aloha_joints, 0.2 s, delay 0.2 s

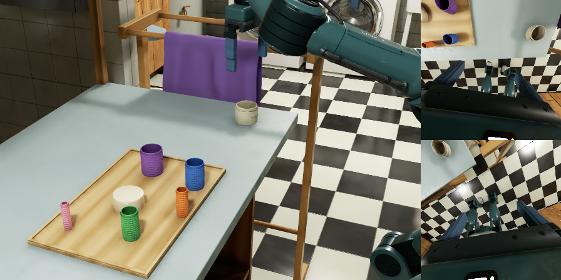R joints 140 38 -109 101 -50 97 -121, 386 -157 327, 0 0 -100, 0 -100 0, 110. L joints 118 38 -101 86 -69 98 -133, 492 202 250, 0 0 -100, 0 -100 0, 110. Torso joints 368. Base. Camera -118 1131 633, 54 -70 -47, -79 -61 0
[2.052, 0.670, -1.757, 1.506, -1.204, 1.714, -2.314, 1.00, 2.444, 0.658, -1.898, 1.760, -0.870, 1.688, -2.112, 1.00, 0.368, 0.000, 0.000, 0.000]

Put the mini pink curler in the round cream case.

[2.052, 0.671, -1.757, 1.506, -1.205, 1.713, -2.314, 1.00, 2.443, 0.656, -1.898, 1.759, -0.870, 1.689, -2.112, 1.00, 0.368, 0.007, 0.032, -0.161]
